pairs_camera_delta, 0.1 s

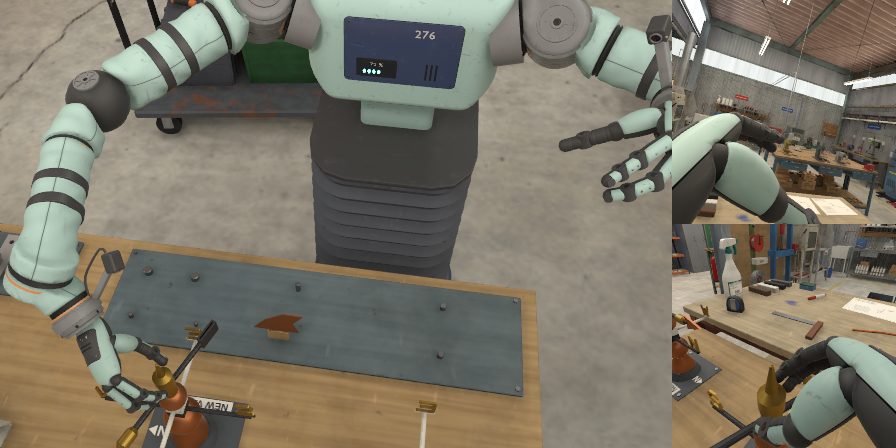R -233 202 832, 66 41 62, 6 80 -60, 36, tips 12 15 104, 20 64 106, 5 64 105. L 237 -57 591, -93 34 11, -7 -46 89, 81, tips 13 10 103, 18 -89 104, 3 -89 105. Base. Camera 997, 0 -61 -79

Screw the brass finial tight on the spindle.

R: position x=+2 y=+1 z=+0 rotation rx=-0.4 ry=-1.3 rz=-6.8 grip=+1 thumb thumb_x=+0 thumb_y=+0 thumb_z=+0 middle middle_x=+0 middle_y=+0 middle_z=+0 | L: position x=+0 y=+0 z=+0 | base forward=+0 left=+0 turn_left=+0.0
